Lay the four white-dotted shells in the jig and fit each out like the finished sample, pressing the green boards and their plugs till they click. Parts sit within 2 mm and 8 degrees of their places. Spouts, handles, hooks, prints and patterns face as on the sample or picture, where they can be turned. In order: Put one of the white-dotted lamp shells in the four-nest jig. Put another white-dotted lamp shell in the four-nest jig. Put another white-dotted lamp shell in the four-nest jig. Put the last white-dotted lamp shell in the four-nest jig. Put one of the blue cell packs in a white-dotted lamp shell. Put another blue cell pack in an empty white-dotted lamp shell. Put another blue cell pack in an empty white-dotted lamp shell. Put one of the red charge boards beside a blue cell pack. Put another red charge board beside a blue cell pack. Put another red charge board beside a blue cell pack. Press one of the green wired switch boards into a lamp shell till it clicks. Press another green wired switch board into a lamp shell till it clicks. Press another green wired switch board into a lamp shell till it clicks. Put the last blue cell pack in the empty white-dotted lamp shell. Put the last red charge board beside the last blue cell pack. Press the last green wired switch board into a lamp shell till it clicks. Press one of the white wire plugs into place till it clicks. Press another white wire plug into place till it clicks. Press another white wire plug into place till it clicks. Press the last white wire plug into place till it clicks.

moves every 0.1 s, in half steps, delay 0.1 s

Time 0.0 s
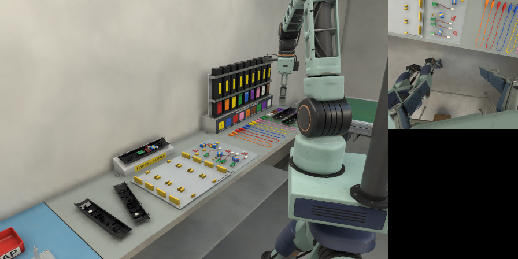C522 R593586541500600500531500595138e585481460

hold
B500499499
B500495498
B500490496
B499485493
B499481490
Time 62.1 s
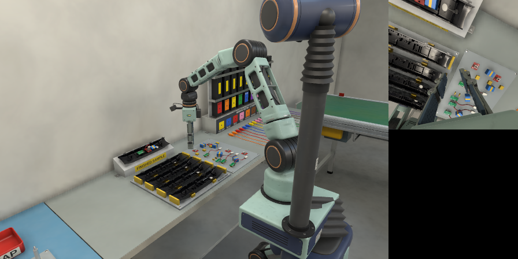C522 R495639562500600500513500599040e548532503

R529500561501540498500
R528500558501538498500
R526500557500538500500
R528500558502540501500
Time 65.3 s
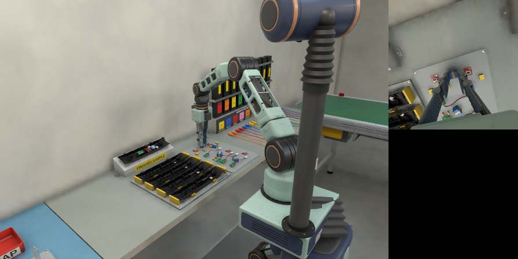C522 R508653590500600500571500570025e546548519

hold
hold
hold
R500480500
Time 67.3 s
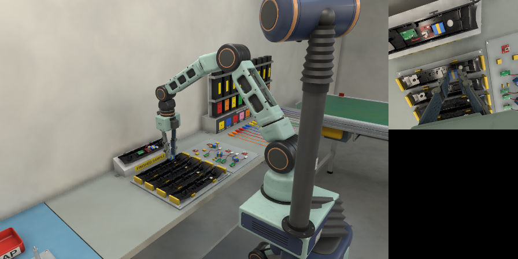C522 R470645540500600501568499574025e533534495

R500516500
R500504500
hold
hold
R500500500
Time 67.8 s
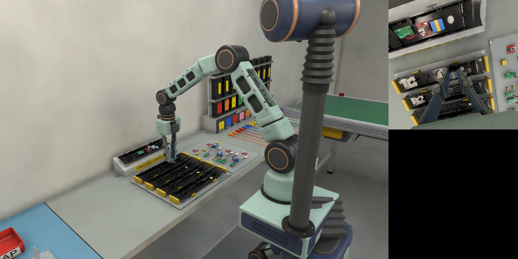C522 R470647540500600500568500574025e533535495

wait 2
R500512500
R499520502499500502500
R499520502
R502514501
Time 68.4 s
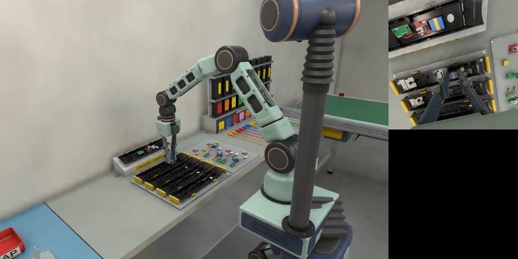C522 R470650540499600500568500574025e532536496

hold
R500502500
hold
hold
R500500500500500500510
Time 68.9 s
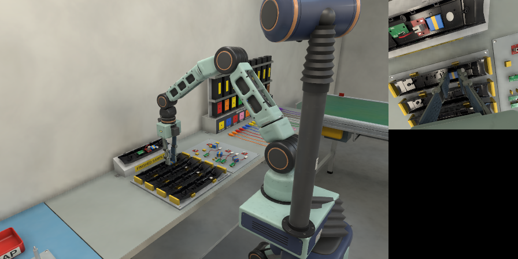C522 R470651540499600500568500574025e532536496

R500500500500500500504
hold
hold
hold
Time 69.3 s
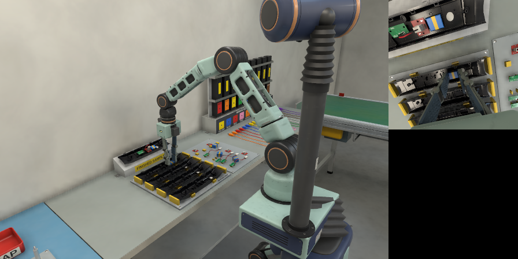C522 R470651540499600500568500574029e532536496

hold
R500484500
R504464502
R518448514500498500500
R535448532
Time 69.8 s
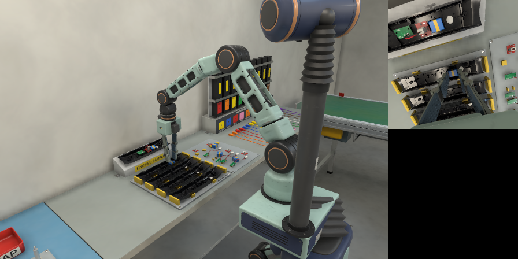C522 R471645541499600500567500574029e534533495

R555464550500498500500
R570482560500496500511
R576496566500494500500
R578500567
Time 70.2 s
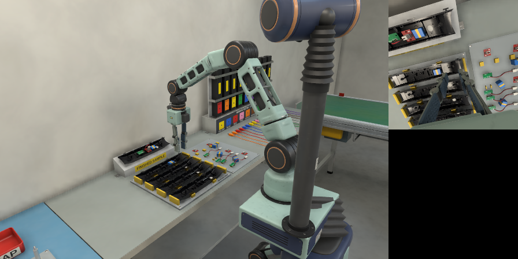C522 R487640556499600500565501576040e542531497

R576500566501496498500
R577500568501494498500
R576500566
R576500566500496500500
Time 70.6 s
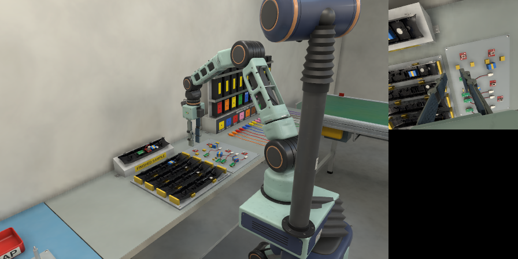C522 R502639568500600500563500578040e548532503

R576500566500494500500
R574502565
R573508562501496498500
R566518555501496498500
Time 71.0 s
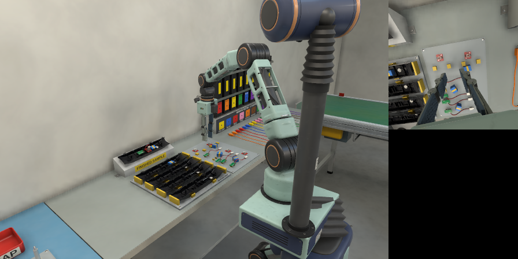C522 R518640582500600500560501580040e554536510

R542530536
R517536516
R503526504
R500512500
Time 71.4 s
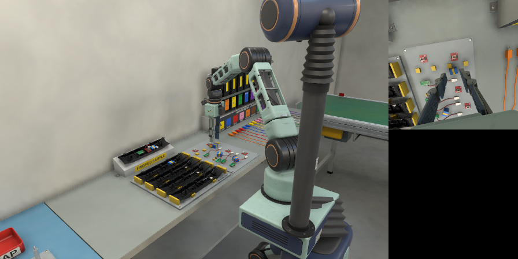C522 R524646587500600500559500581040e555539514

R498504499
hold
R500502500
hold
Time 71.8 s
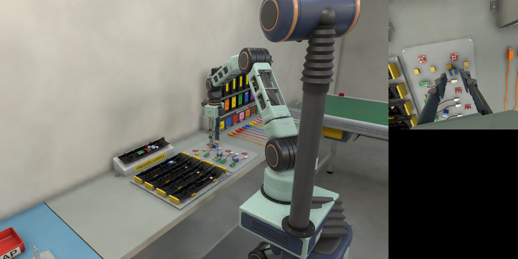C522 R524647587500600500559500581040e555539514

hold
hold
R500512500
R500524500
R500528500
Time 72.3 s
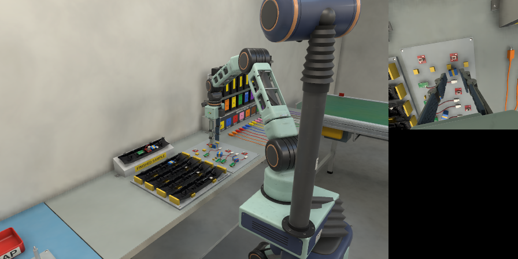C522 R524650587500600500559500581040e555540515

R500520500
R500512500
R500504500
hold
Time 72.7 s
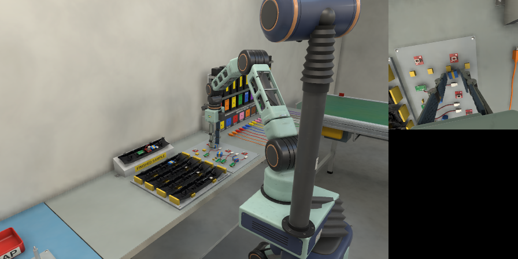C522 R524653587500600500559500581040e554541516

hold
R500500500500500500479
hold
hold
hold
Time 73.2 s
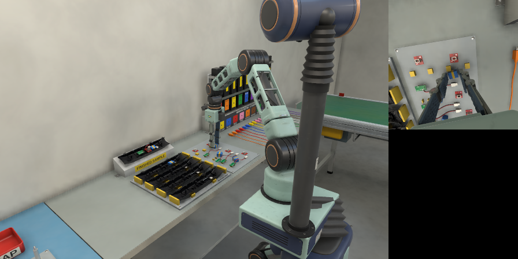C522 R524653587500600500559500581025e554541516

hold
hold
hold
R500500500500500500490
hold
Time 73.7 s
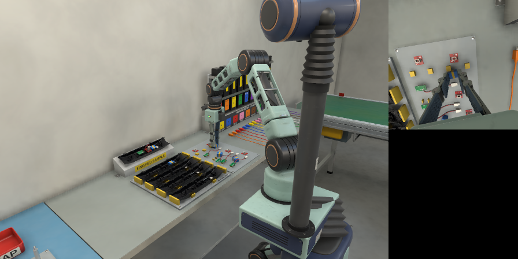C522 R524653587500600500559500581025e554541516

hold
hold
hold
R500482500
R499460497
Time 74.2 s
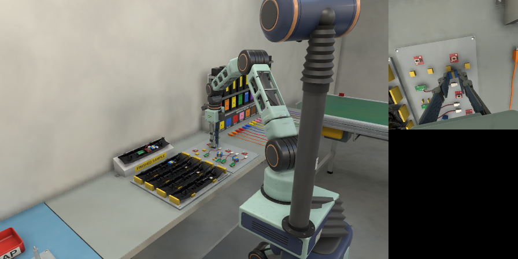C522 R524652587500600500559500581025e555541515

R490440485
R478434470
R461452445500502500500
R449476425498504499500
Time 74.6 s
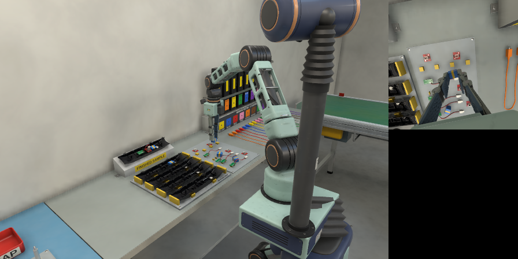C522 R521640583500600501559500581025e554534508

R442492414498506499500
R440498413500506500500e489474458
R440500413500504500500
R440500413497504501500
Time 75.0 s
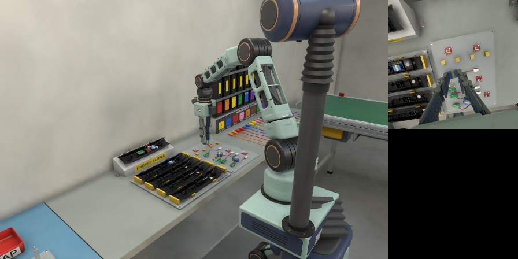C522 R508638564500600501562499578025e552528497

R439500411497506501500
R440500413
R440500413500504500500
R440504413498506499500
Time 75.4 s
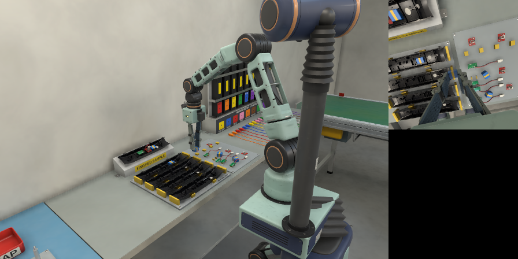C522 R495638545500600500565500576025e548525489

R443510420499506502500
R453522432499504502500
R472534455
R486540484
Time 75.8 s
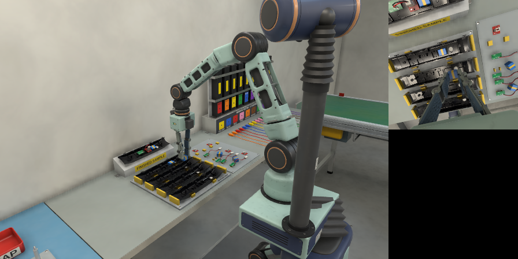C522 R484642529500600500568500574025e544525485

R498530499
R500514500
R500504500
hold
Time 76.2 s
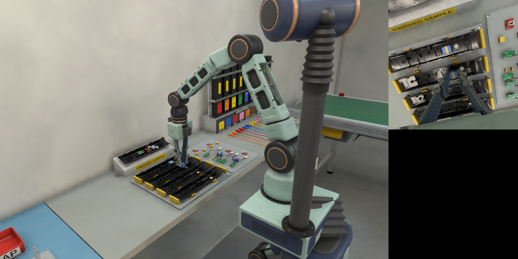C522 R483647528500600500568500574025e542526487

hold
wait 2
R502510501
R502520501
R500522500
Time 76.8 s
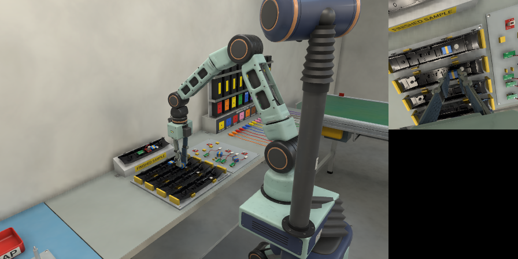C522 R483649528500600500568500574025e541527488

R500514500
hold
hold
hold
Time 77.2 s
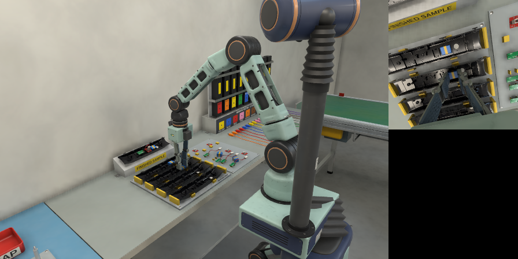C522 R483651528500600500568500574025e541527488

R500502500500500500510
R500502500500500500504
hold
hold
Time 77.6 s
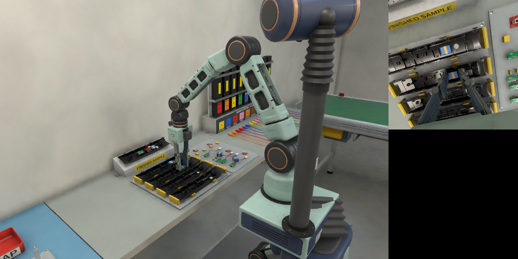C522 R483651528500600500568500574029e541527488

hold
hold
R500480500
R502460501500502500500
R517450511500512500500
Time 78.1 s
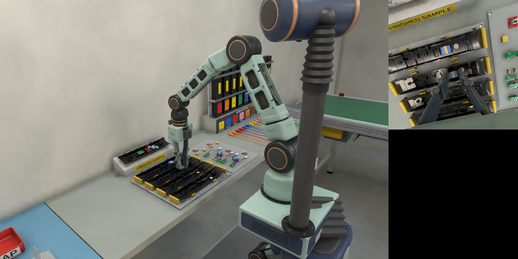C522 R483647528499600500568500573029e542526487

R532452524500524500500
R545466535500532500500
R550484538500536500503
R552496539498538499500
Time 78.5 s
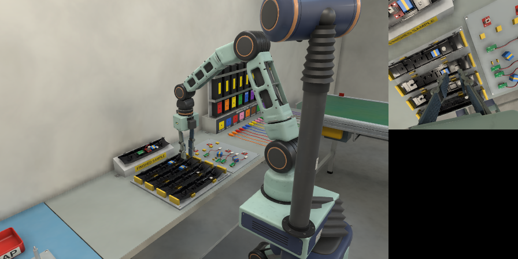C522 R492640535499600500583500556029e548523484

R552498539500538500500
R551500541500538500500
R553500540500538500500
R553500540501538498500
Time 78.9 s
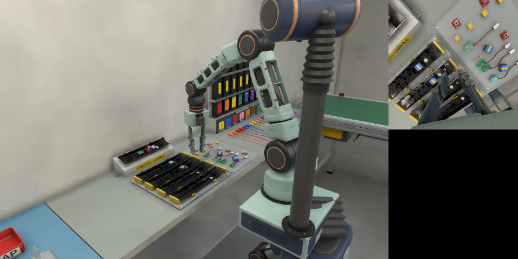C522 R504640544499600500595501530032e550523485

R552500539501536498500
R550500538500536500500
R552500539500538500500
R552500539501538498500
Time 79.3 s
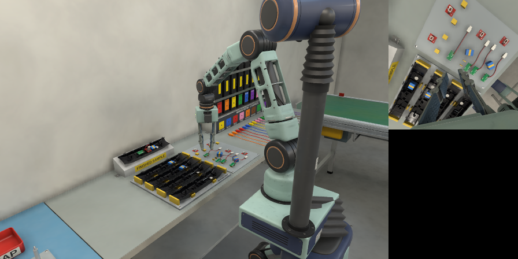C522 R515639552499600500600501502032e553523487

R552502539501538498500
R551508541500536500500
R548514537500534500500
R536528526501526498500
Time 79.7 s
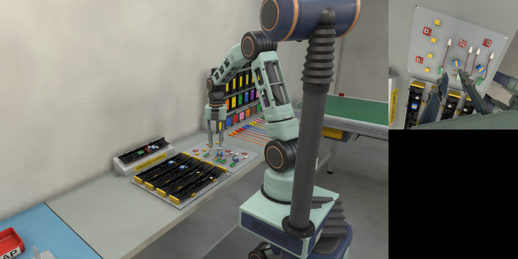C522 R526641561500600500597500475032e553524491

R518536514501514498500
R506528506
R502514501
hold
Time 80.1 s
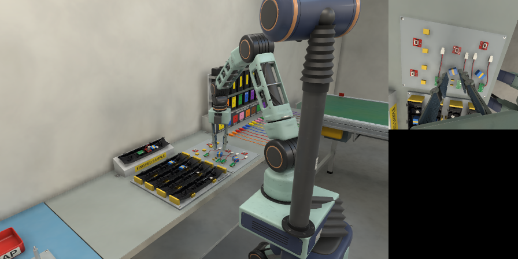C522 R528647562500600500595500469032e552526494

R498502499
hold
hold
hold
R500514500
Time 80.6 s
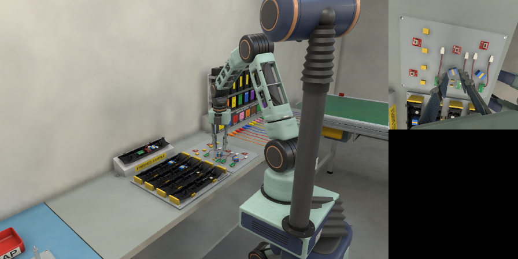C522 R528647562500600501595500469032e552526494

R499526502
R499528502
R500520500499502502500
R501512498
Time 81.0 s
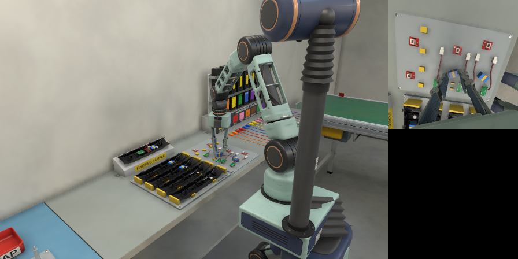C522 R528652563500600500595500469032e551528497

R502504501500500500500
hold
hold
R500498500500500500487
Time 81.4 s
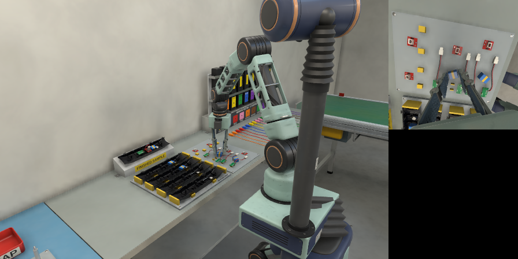C522 R528653563500600500595500469032e551528497

hold
hold
hold
hold
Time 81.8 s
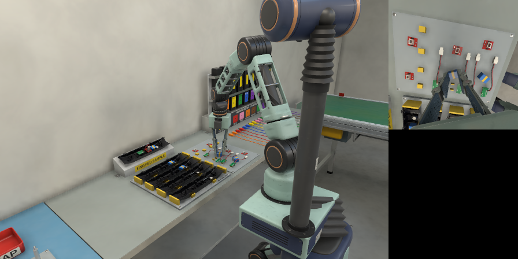C522 R528652563500600500595500469025e551528497

hold
R500500500500500500490
hold
hold
hold
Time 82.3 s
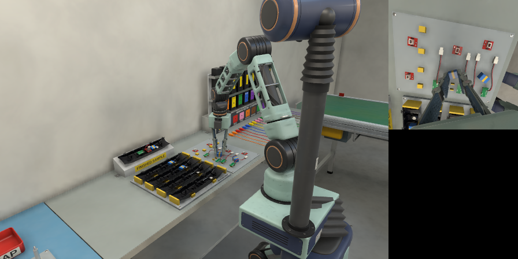C522 R528652563500600500595500469025e551528497

hold
R500482500
R499460497500498500500
R490440485500490500500
R479438471500480500500
